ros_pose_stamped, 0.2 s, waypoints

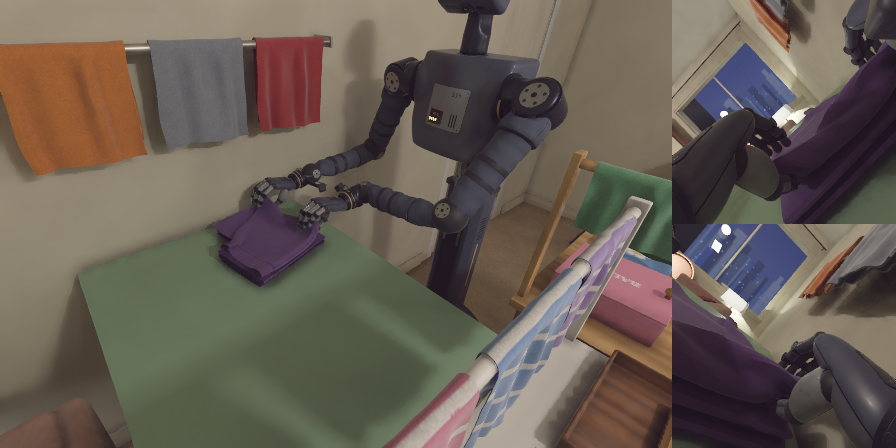R 553 -333 865, 72 3 -70, 69 10 71, 36, tips 15 20 124, 21 72 126, 4 72 125, -12 72 121, -28 74 109. L 499 -147 865, 69 4 -72, -72 11 -68, 35, tips 15 -21 124, 21 -71 126, 4 -72 125, -12 -72 122, -28 -74 109. Base. Camera 975 632 1441, -51 -68 -53, -81 59 3
right_pose: {position: {x: 0.5532, y: -0.3333, z: 0.8652}, orientation: {x: 0.613, y: 0.688, z: 0.272, w: 0.278}}
right_gripper: {position: 0.0365}
right_thumb: {thumb_x: 0.0155, thumb_y: 0.0203, thumb_z: 0.1244}
right_index: {index_x: 0.0213, index_y: 0.0716, index_z: 0.1255}
right_middle: {middle_x: 0.0039, middle_y: 0.0719, middle_z: 0.1250}
right_ring: {ring_x: -0.0123, ring_y: 0.0720, ring_z: 0.1213}
right_little: {little_x: -0.0280, little_y: 0.0743, little_z: 0.1092}
left_pose: {position: {x: 0.4992, y: -0.1475, z: 0.8654}, orientation: {x: -0.624, y: 0.687, z: -0.235, w: 0.289}}
left_gripper: {position: 0.0352}
left_thumb: {thumb_x: 0.0148, thumb_y: -0.0212, thumb_z: 0.1245}
left_index: {index_x: 0.0211, index_y: -0.0714, index_z: 0.1255}
left_middle: {middle_x: 0.0039, middle_y: -0.0716, middle_z: 0.1255}
left_ring: {ring_x: -0.0124, ring_y: -0.0719, ring_z: 0.1221}
left_little: {little_x: -0.0275, little_y: -0.0739, little_z: 0.1094}
base: {forward: 0.0000, left: 0.0000, turn_left: 0.000}

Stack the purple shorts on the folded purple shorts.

right_pose: {position: {x: 0.5535, y: -0.3335, z: 0.8661}, orientation: {x: 0.614, y: 0.688, z: 0.271, w: 0.276}}
right_gripper: {position: 0.0437}
right_thumb: {thumb_x: 0.0150, thumb_y: 0.0182, thumb_z: 0.1242}
right_index: {index_x: 0.0213, index_y: 0.0764, index_z: 0.1255}
right_middle: {middle_x: 0.0039, middle_y: 0.0755, middle_z: 0.1250}
right_ring: {ring_x: -0.0123, ring_y: 0.0760, ring_z: 0.1213}
right_little: {little_x: -0.0280, little_y: 0.0781, little_z: 0.1092}
left_pose: {position: {x: 0.4982, y: -0.1473, z: 0.8662}, orientation: {x: -0.626, y: 0.687, z: -0.235, w: 0.285}}
left_gripper: {position: 0.0427}
left_thumb: {thumb_x: 0.0147, thumb_y: -0.0179, thumb_z: 0.1245}
left_index: {index_x: 0.0211, index_y: -0.0757, index_z: 0.1256}
left_middle: {middle_x: 0.0039, middle_y: -0.0758, middle_z: 0.1255}
left_ring: {ring_x: -0.0124, ring_y: -0.0762, ring_z: 0.1221}
left_little: {little_x: -0.0275, little_y: -0.0782, little_z: 0.1094}
